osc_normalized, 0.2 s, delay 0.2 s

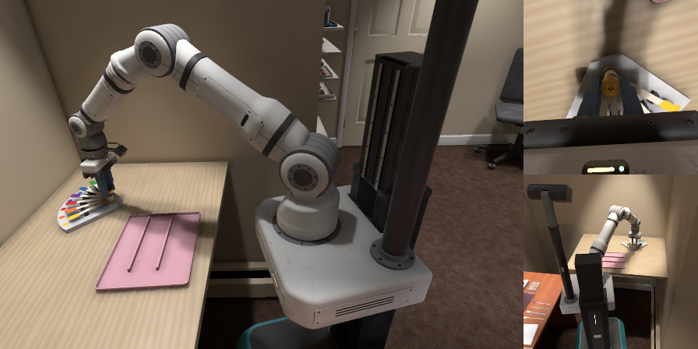R 583 -376 65, 0 0 -100, 34 94 0, 25. Base. Camera 302 566 615, -20 -84 -51, -97 24 -2

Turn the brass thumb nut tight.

[0.003, 0.000, 0.000, 0.002, -0.005, -0.005, 0.36, 0.000, 0.000, 0.000]
